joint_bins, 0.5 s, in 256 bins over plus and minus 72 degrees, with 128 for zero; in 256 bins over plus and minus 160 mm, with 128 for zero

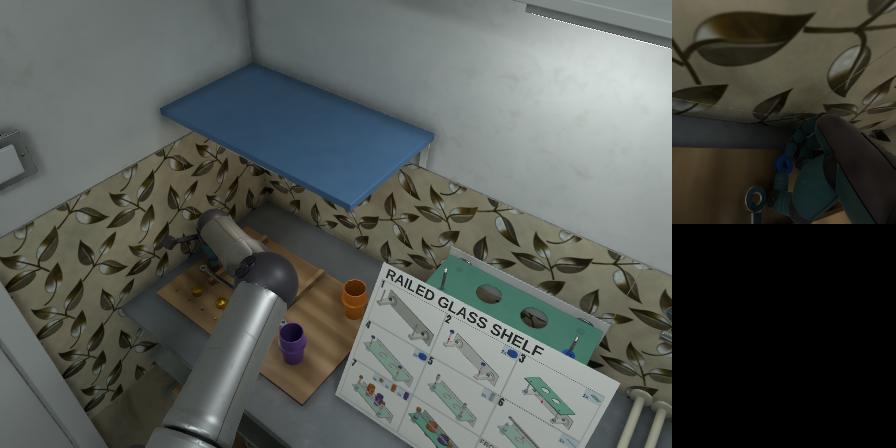R joints -19 80 52 56 -67 29 13, 576 505 866, 0 0 -100, 54 84 0, 9, tips 18 30 106, 18 63 107, 6 43 71, -10 40 62, -21 39 56. Torso joints 742. Base. Camera 24 -288 1834, 59 44 -68, 60 -80 0

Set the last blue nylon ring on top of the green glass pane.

129 124 129 130 130 130 127 0 128 129 128 128 128 128 128 128 125 128 128 126 128 128 126 128 128 128 128
